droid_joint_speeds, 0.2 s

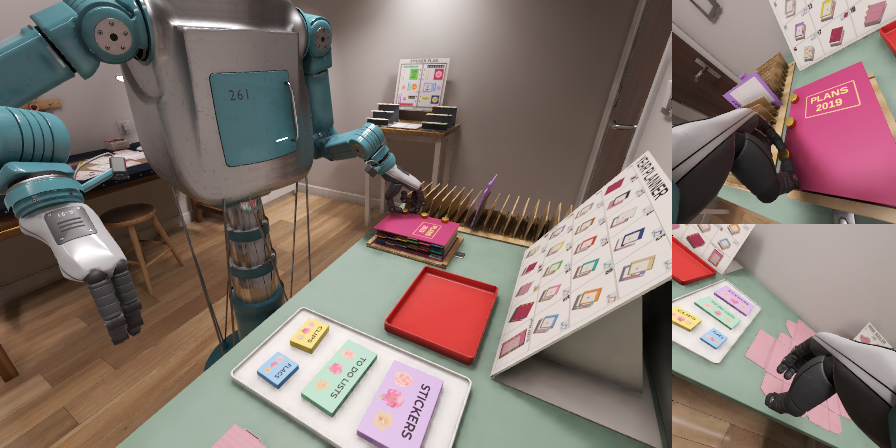R joints -16 63 10 122 46 -60 29, 396 -404 163, 0 0 -100, 100 0 0, 33, tips 15 23 124, 21 71 125, 4 71 125. L joints -8 14 -16 122 -24 -91 63, 353 274 51, 0 -1 -100, -68 -73 0, 5, tips 18 -32 106, 18 -60 109, 6 -44 63. Torso joints 388. Base. Camera 794 -447 427, -63 65 -44, 72 69 -2

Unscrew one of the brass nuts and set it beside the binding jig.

[0.02, 0.00, -0.02, -0.01, -0.01, 0.00, 0.00, 0.65, 0.000, 0.000, 0.000, 0.000, 0.000, 0.000, 0.000, 0.000, 0.000, -0.22, 0.99, -0.01, 0.22, 1.23, 0.96, -0.91, 0.92, 0.001, 0.011, 0.006, -0.004, -0.013, 0.001, 0.000, 0.000, 0.000, 0.002, 0.000, 0.000, 0.00]
